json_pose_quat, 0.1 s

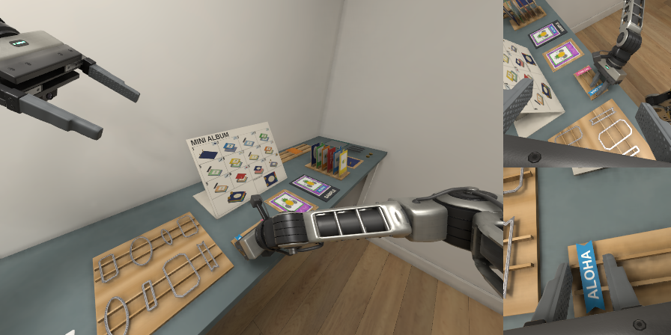R 469 -30 830, 53 40 -74, 61 -80 0, 34. L 440 178 1204, 13 -78 -61, -95 8 -31, 110. Base. Camera 131 -11 1246, 88 -10 -46, -12 -99 0
{"right": {"position": [0.469, -0.030, 0.830], "rotation": [0.112, -0.885, -0.299, -0.339], "gripper": 0.034}, "left": {"position": [0.440, 0.178, 1.204], "rotation": [0.210, 0.556, -0.705, 0.387], "gripper": 0.110}, "base": [0.000, 0.000, 0.000]}

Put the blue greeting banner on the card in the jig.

{"right": {"gripper": 0.016}}
